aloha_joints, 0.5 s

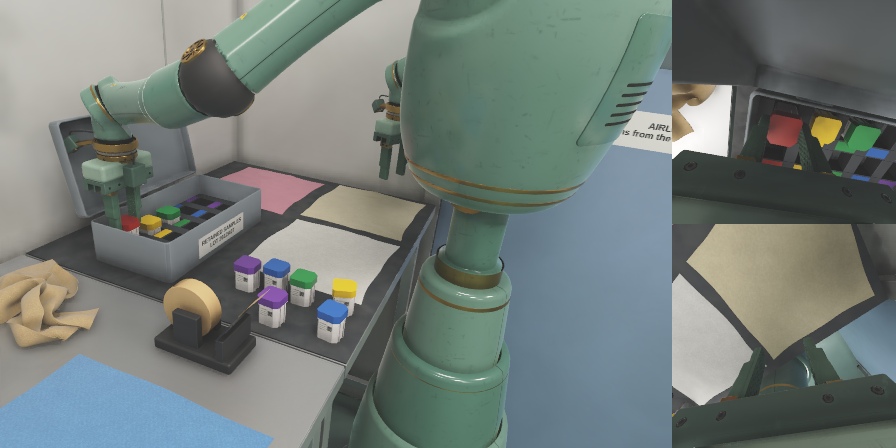R joints 1 4 -39 115 63 -146 99, 264 -68 130, 0 0 -100, 0 -100 0, 49. L joints 29 40 -27 58 75 -93 49, 441 467 74, 0 0 -100, 41 -91 0, 35. Torso joints 539. Base. Camera -351 743 455, 63 -66 -42, -69 -72 9
[0.506, 0.702, -0.470, 1.017, 1.316, -1.615, 0.859, 0.32, 0.020, 0.075, -0.675, 1.999, 1.092, -2.551, 1.726, 0.45, 0.539, 0.000, 0.000, 0.000]

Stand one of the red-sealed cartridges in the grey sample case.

[0.517, 0.677, -0.477, 0.956, 1.287, -1.567, 0.813, 0.27, 0.020, 0.075, -0.675, 1.999, 1.092, -2.551, 1.726, 0.45, 0.539, 0.000, 0.000, 0.000]
